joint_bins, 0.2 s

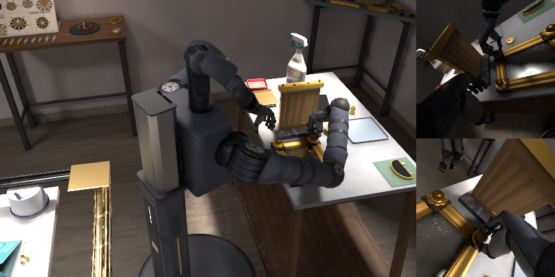R joints 63 18 -52 73 76 -78 -36, 602 -22 806, 0 -1 -100, 21 98 -1, 24, tips 16 28 124, 21 67 125, 4 67 125, -12 63 122, -27 64 109. L joints 93 36 -94 138 53 -94 102, 407 80 854, 0 0 -100, -100 1 0, 58, tips 15 -10 124, 21 -84 126, 4 -83 125, -12 -84 122, -28 -86 109. Torso joints 556. Base. Camera -561 -975 1887, 44 67 -60, 83 -56 -2

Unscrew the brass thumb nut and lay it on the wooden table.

114 134 131 165 69 135 228 65 128 128 128 128 128 128 128 128 128 128 128 128 128 129 128 128 127 128 127 129 128 128 154 128 128 128 128 128 128 128 128 128 128 128 128 128 128 128 127 128 128 128
